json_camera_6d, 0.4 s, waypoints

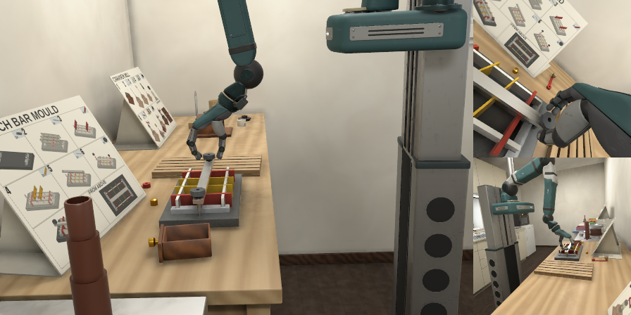R -74 -9 1300, 5 96 26, -99 1 15, 40, tips 15 19 124, 24 74 125, 7 74 125. Base. Camera 412, -5 -96 -26
{"arm": {"position": [-0.074, -0.009, 1.300], "rotation": [-0.142, 0.265, -0.954, -0.989, 0.008, 0.149], "gripper": 0.040, "thumb": [0.015, 0.019, 0.124], "index": [0.024, 0.074, 0.125], "middle": [0.007, 0.074, 0.125]}, "base": [0.000, 0.000, 0.000]}

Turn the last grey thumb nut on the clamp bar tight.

{"arm": {"position": [-0.066, -0.004, 1.279], "rotation": [-0.097, 0.264, -0.960, -0.994, 0.019, 0.106], "gripper": 0.041, "thumb": [0.015, 0.019, 0.124], "index": [0.024, 0.074, 0.125], "middle": [0.007, 0.075, 0.125]}, "base": [0.000, 0.000, 0.000]}
